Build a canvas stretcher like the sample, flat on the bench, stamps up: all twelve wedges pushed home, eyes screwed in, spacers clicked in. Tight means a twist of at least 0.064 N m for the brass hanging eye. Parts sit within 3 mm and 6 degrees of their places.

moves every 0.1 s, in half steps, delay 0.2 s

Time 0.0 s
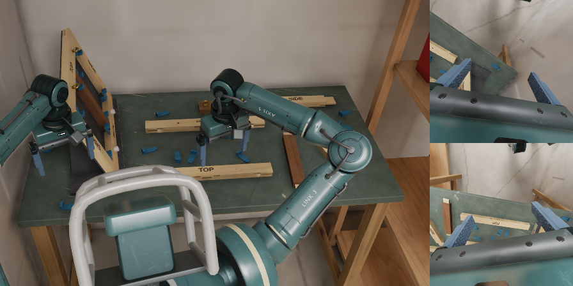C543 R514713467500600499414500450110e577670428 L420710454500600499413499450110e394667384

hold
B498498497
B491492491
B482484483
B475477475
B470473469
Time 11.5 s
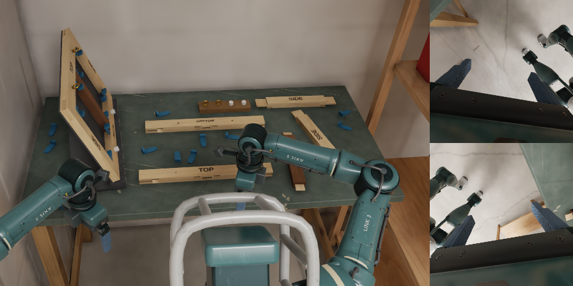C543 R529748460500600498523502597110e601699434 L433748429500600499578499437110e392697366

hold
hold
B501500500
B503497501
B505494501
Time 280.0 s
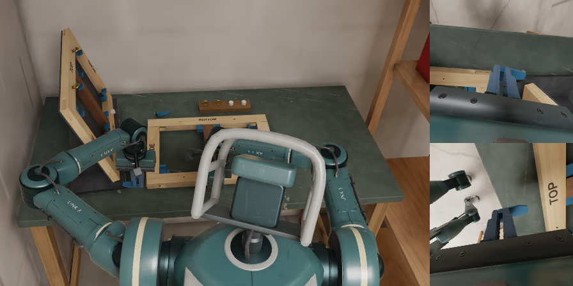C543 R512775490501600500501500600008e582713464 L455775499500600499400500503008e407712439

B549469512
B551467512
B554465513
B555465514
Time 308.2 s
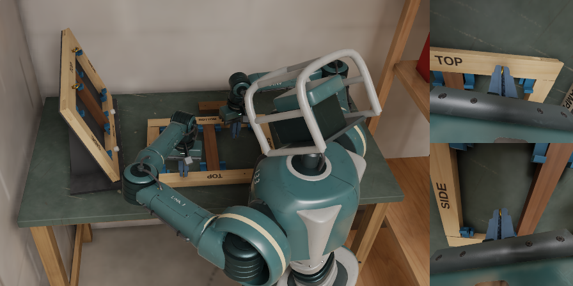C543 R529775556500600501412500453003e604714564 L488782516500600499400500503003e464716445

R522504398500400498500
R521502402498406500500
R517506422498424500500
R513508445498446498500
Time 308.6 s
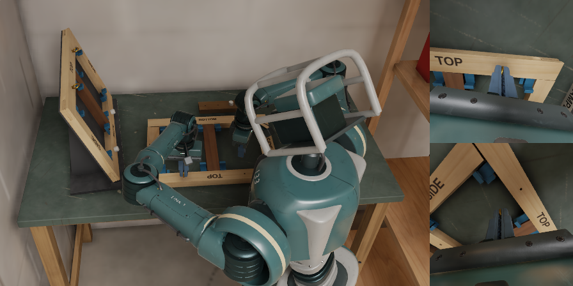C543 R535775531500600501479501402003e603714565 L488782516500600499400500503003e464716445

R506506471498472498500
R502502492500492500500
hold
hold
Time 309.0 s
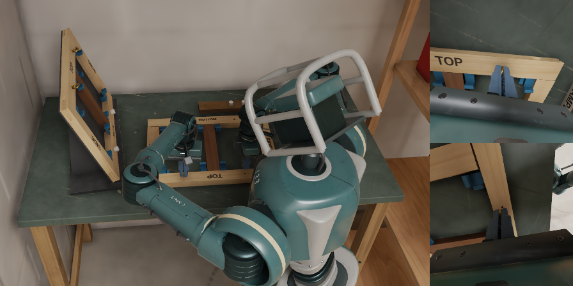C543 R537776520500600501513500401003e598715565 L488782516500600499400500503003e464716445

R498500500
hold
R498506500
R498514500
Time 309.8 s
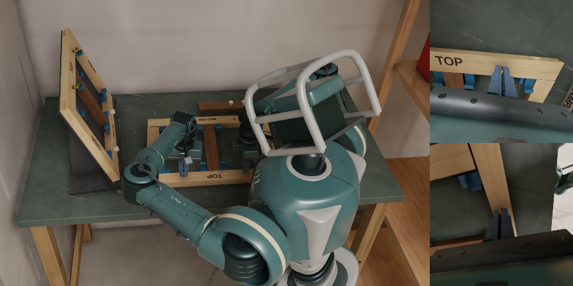C543 R537779520500600501513501401003e597716565 L488782516500600499400500503003e464716445

R500508500
hold
hold
R500498500 L500510498498502500529
R500490500
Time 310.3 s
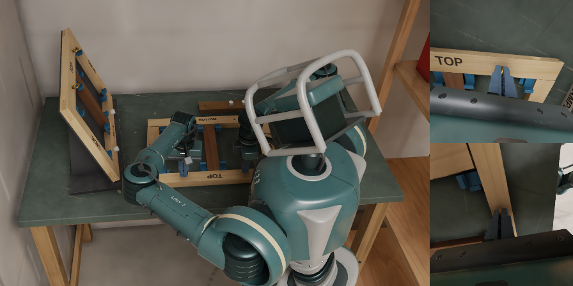C543 R537780520500600501512501401003e597717565 L488782516500600499400500503003e464716445

R500482500
R500480500
R500486500
hold
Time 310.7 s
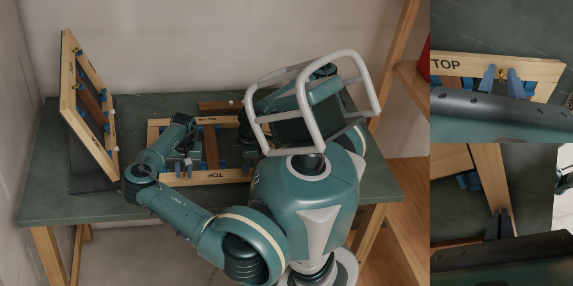C543 R537779520501600500513500401003e597716565 L488783516501600498400501504030e464716445

R500500500
L500500502502494500500
L500498500502474500500
L498496500500450500500
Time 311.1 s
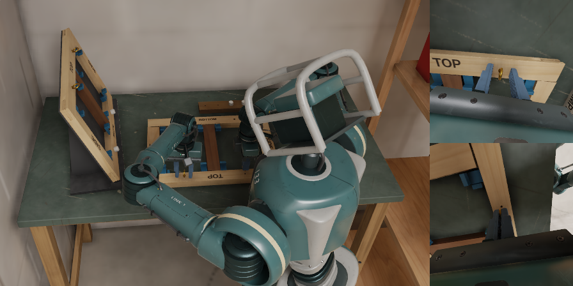C543 R537777520500600501513501401003e597715565 L488783516500600499400501504032e464716445

L498494500500420500500
L500494500500398500500
L500496500500390500500
L500500502500388500500
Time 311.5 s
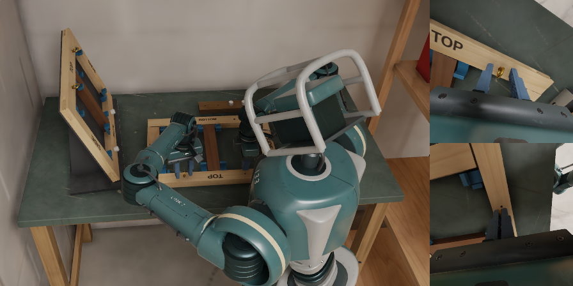C543 R537777520500600501513501401003e597715565 L488782516500600499409500458032e464716445

L500500500500386500500
L500500500500388500500
L500500500500388500500
L500500500500386500500
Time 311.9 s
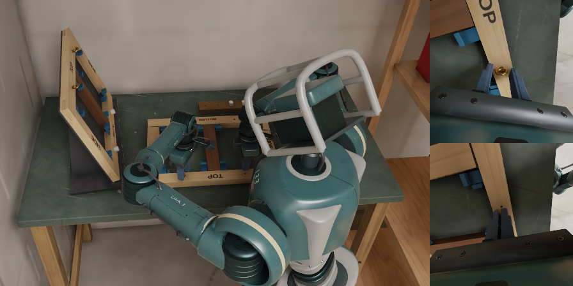C543 R537777520500600501513501401003e597715565 L488782516500600499473499404032e464715445

L500500500500388500500
L500500500500388500500
L500500500500386500500
L500500500500386500500
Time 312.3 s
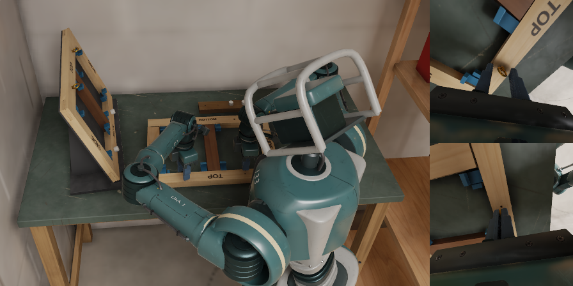C543 R537777520500600501513501401003e597715565 L488782516500600499555499417032e464715445

L500500500500388500500
L500500500500388500500e500492500
L500500500500388500500
L502500500500390500500
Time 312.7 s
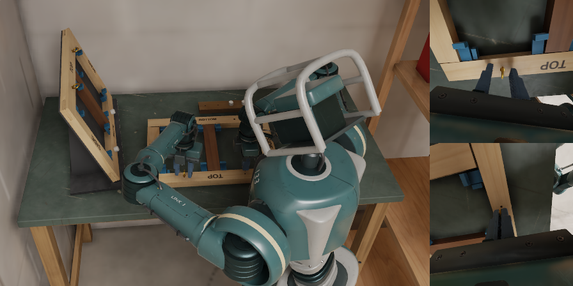C543 R537777520500600501513501401003e597715565 L488782516500600499599499488032e464715445

L500502500500386500500
L500500500500388502500
L500500500500388502500
L500500500500388500500
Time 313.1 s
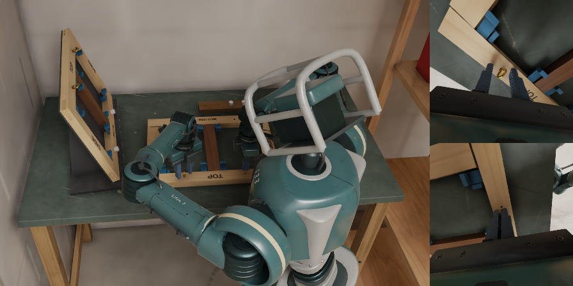C543 R537777520500600501513501401003e597715565 L488782516500600499574500568032e464714445

L500500500500388500500
L500500500500386500500
L500500500500388500500
L500500500500392500500
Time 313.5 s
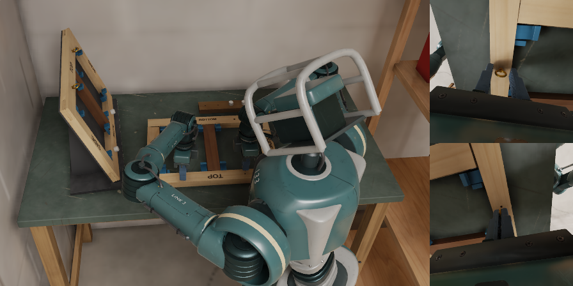C543 R537777520500600501513501401003e597715565 L488782516500600499497501600032e464714446

L500500500500412500500
L500500500500438500500e500492500
L500500500500468500500
L500500500500490500500
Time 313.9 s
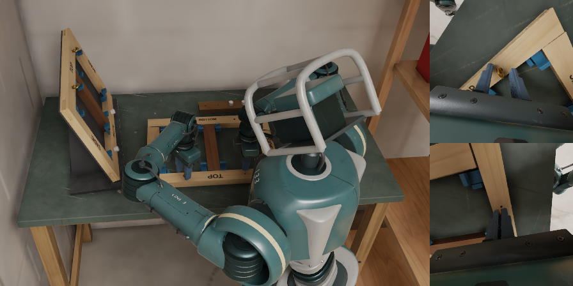C543 R537777520500600501513501401003e597715565 L488782516500600499431501573032e464713446

hold
hold
R500510500e502516500
R502518500e506518501
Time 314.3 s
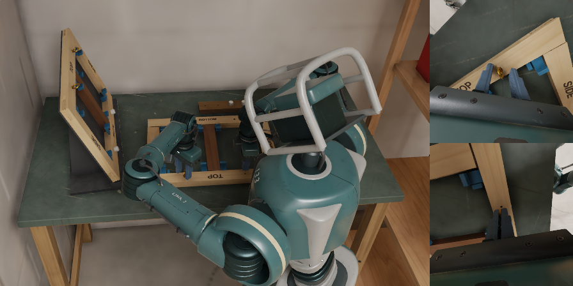C543 R537777520500600501513501401003e597715565 L488782516500600499425501566032e464712446

R502518500e502510500
R500512500500498500500 L500498500
R500508500
hold
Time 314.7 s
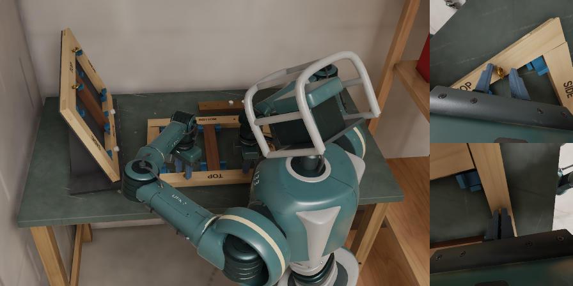C543 R537780520500600501513501401003e597717565 L488782516500600499425501566032e464713446

hold
R500504500500520500500 L500500500500500500468
R500504500500544500500
R500504500500570500500
R500504500500594500500
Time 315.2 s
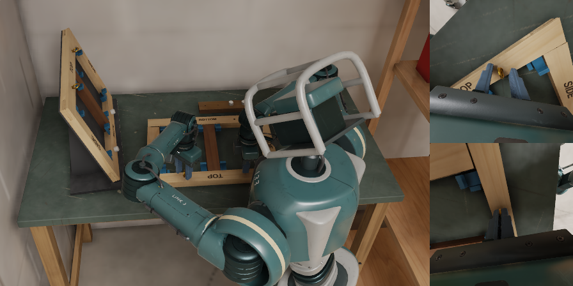C543 R537780520500600501512501401003e597718565 L488782516500600499425501566032e464714446

R500506500500606500500 L500500502
R500506498500610502500e502500500
R500506498500608502500
R500506498500610500500
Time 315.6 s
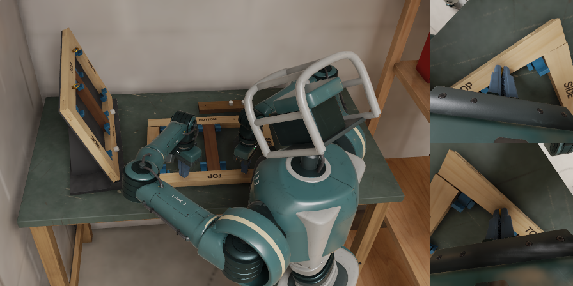C543 R537780520500600501446501416003e597719565 L488782516500600499425501566004e464713446

R500506498500610500500
R500506498500612500500
R500506498500610500500
R498506498500610500500e500504502 L500502502500502500500
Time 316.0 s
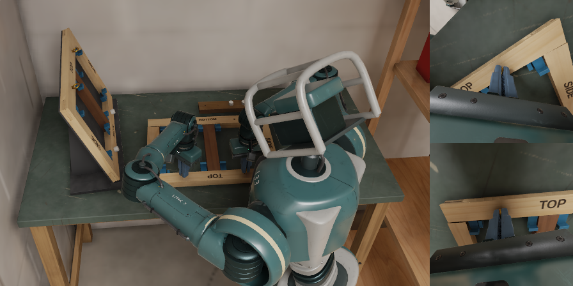C543 R537780520500600501401500483003e598719565 L488782516500600499425501566003e464713446

R498506498500612500500 L500504502500516500500
R498506498500610500500 L500508502500536500500
R498506498500610500500 L500508502500566500500
R498508500498612500500e500502500 L500508502500592500500
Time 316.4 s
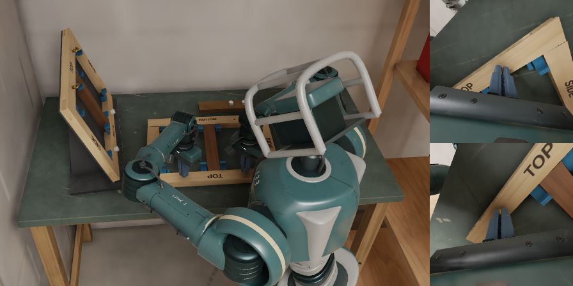C543 R537780520500600501422500562003e598720565 L488782516500600499429501570003e464713446

R498508500498610502500 L500508500500606500500
R498508500500610502500 L500508500500614500500
R498508500500610500500 L500508500498616500500
R498508500500610500500 L500508498498616500500
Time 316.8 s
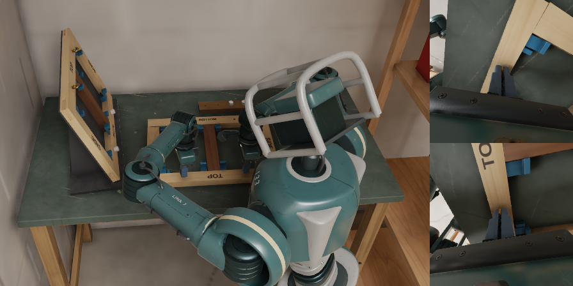C543 R537781520501600500483500599003e598721565 L488782516500600499473501596003e464714446

R498508500500612502500e504502501 L500508498500616500500
R498508502500612502500 L500508498498618500500
R498508502500612500500 L500508498498618500500
R500508502500610500500 L499508496498616500500
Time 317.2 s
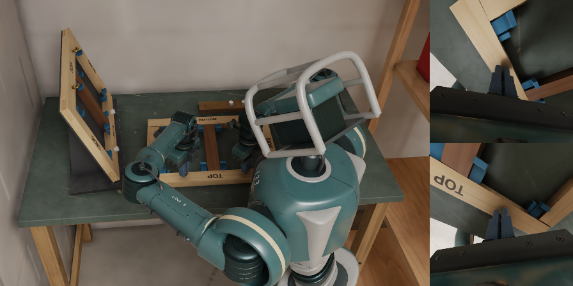C543 R537781520500600500569499572003e598722565 L488782516500600500565500576003e464715446

R500508502500610502500 L499508496498616500500
R500508502500606500500 L499508496498616500500
R500510502500588500500e498502498 L497508495498618500500
R500510502500562500500 L497508495500618500500
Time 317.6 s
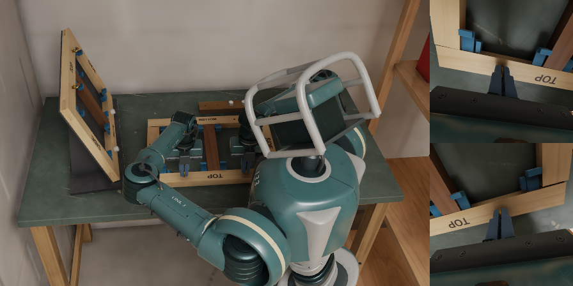C543 R537781520500600500600500497003e598724565 L488782517500600499600500498003e464716446

R500510502500532500500 L495508495500616502500
R500510502500512500500 L494508497498616502500
L494508497498616500500
L494508497498616502500
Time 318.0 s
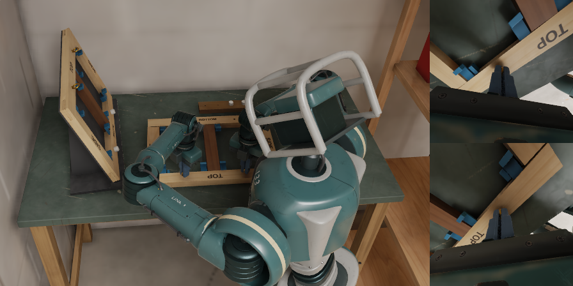C543 R537781520500600500588500453003e598724565 L489782516500600500570500428003e464716445

L494508499500616502500
L494508499500616502500
L494508501500616502500
L494508501500616502500
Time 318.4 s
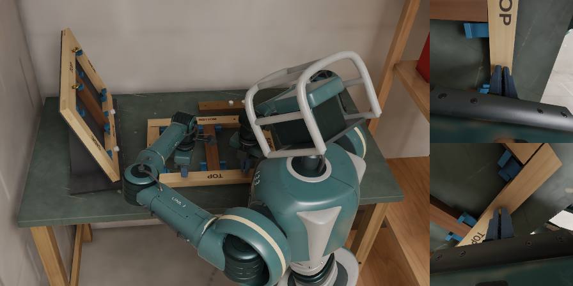C543 R537781520500600500587500451003e598724565 L489782516501600499490499401003e464716445

L494508501500618502500
L494508501500614500500
L495508503500592500500
L495508503500566500500
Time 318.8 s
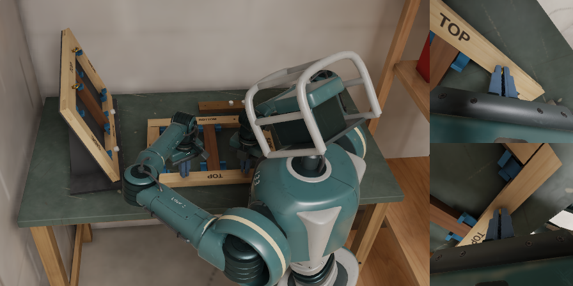C543 R537781520500600500587500451003e598724565 L489782516501600499417500444003e464717445

L495508503502534500500
L498508502502512500500
hold
hold
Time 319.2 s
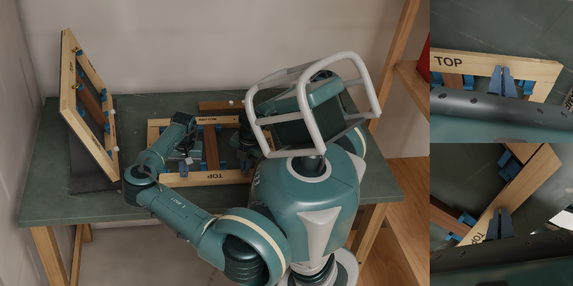C543 R537781520500600500587500451003e599724565 L488782516501600499400501503003e464717445

L497508504500500500529
hold
hold
hold
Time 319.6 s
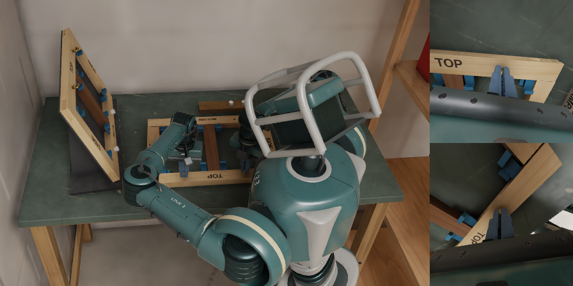C543 R537781520500600500587500451003e598724565 L488782516500600499400500504004e464717445

hold
hold
R502510502500500500529 L500500500500486500500
L500500500500462500500
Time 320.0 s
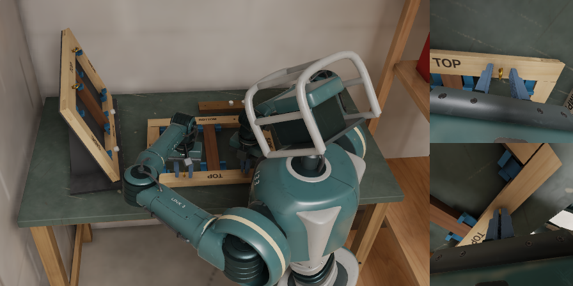C543 R537781520500600500587500451003e598724565 L488783516500600499400500504032e464717445

R500504500 L500498500500434500500
L500496498500408500500
L500496498500392500500
L500500500500388500500
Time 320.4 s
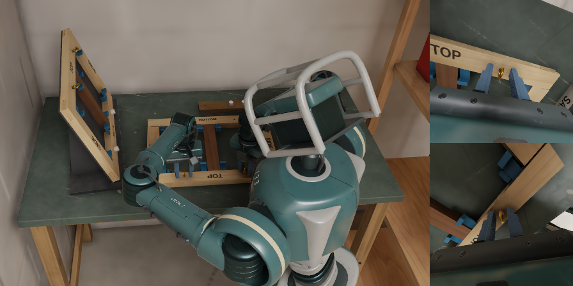C543 R537782520500600500587500451027e599724565 L488783516500600499403500476032e464717445

L500500500500388500500
L500502500500388500500
R500500500500486500500 L500500500500386500500
R500498500500462500500 L500500500500386500500
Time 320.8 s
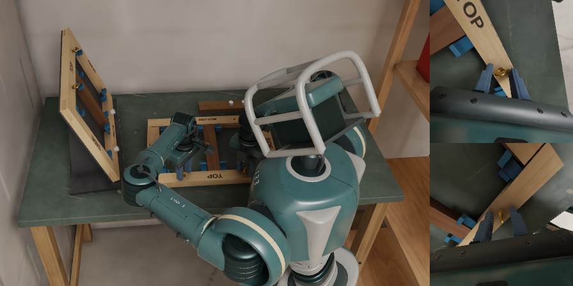C543 R537782520500600500587500451032e599724565 L488782516500600499452499412032e464717445

R500496500500436500500 L500500500500388500500
R498496500500408500500 L500502500500388500500e500492500
R498496500500392500500 L500502500500386500500
R500498500500388500500e500490502 L500500502500386500500
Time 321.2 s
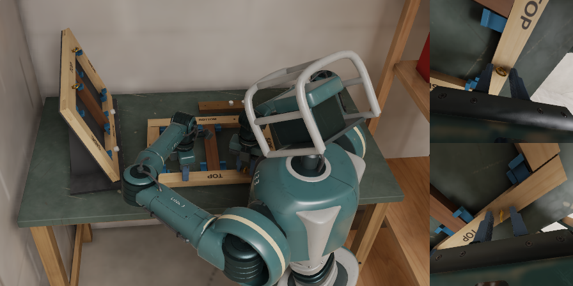C543 R537781520500600500597500477032e599724565 L488782516500600499536499407032e464717445

R500500500502386500500 L502498500500386500500
R500500500502388500500 L500500500500388500500
R500500500500386500500 L500500500500386500500
R500500500500388500500 L500500500500388500500
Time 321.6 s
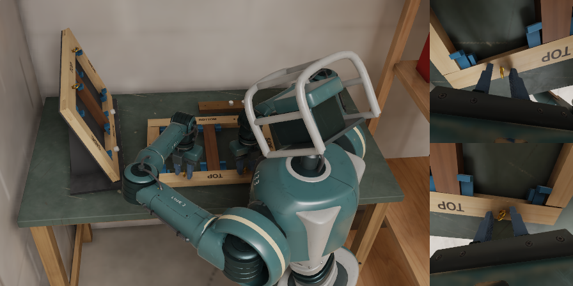C543 R537781520500600500588500547032e598722565 L488783516500600499590499457032e464715445

R500502500500388500500e502490502 L500500500500390500500
R500502500500388500500 L500502500500388500500
R500500500500388500500 L500502500500388502500
R500500500500388500500 L500500500500388502500
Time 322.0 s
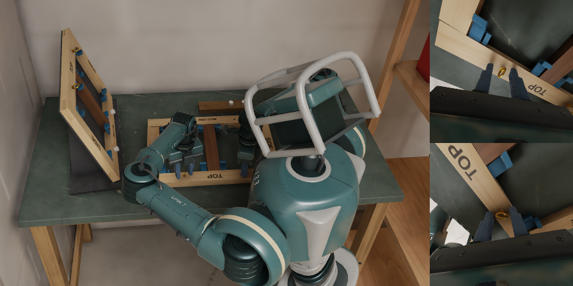C543 R537781520500600500521500598032e598722565 L488782516500600499591500541032e464715445

R500500500500388500500 L500500500500388500500
R500500500500388500500e498492500 L500500500500388500500
R500500500500388500500 L500500500500388500500
R500500500500388500500 L500500500500386500500
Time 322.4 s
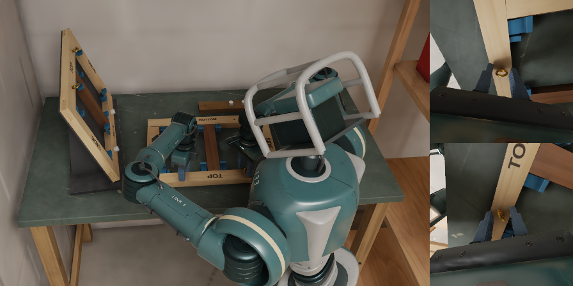C543 R537781520500600500431500572032e598721565 L488783516500600499518501598032e464715446

R500500500500386500500 L500500500500400500500
R500500500500386500500e496492499 L500500500500424500500
R500500500500388500500 L500500500500452500500
R500500500500388500500 L500500500500480500500
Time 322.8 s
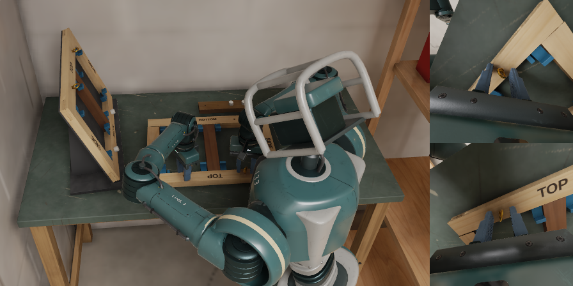C543 R537781520500600500400500495032e598720565 L488783516500600499441501580032e464714446

R500500500500388500500
R500500500502388500500
R500500500502386500500e500490502
R500500500500388500500
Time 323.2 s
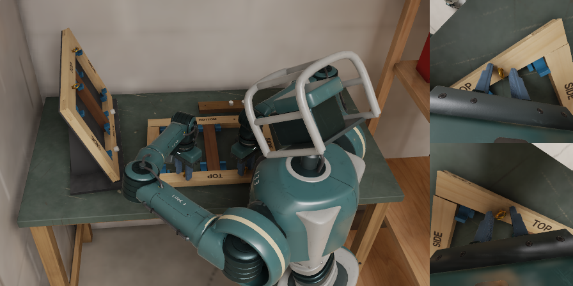C543 R537781520500600500438500421032e598719565 L488783516500600499424501566032e464714446

R500500500500402500500
R500500500500426500500
R500500500500454500500
R500500500500480500500
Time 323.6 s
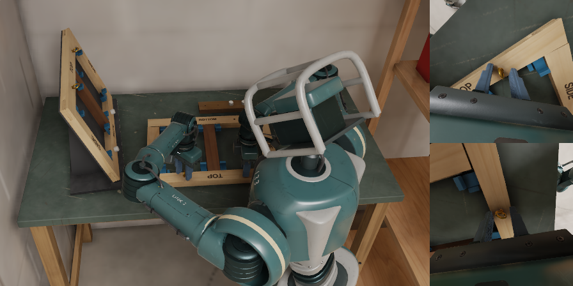C543 R537781520500600500508500400032e598718565 L488783516500600499425501566032e464714446

hold
hold
R500500500500500500468
hold
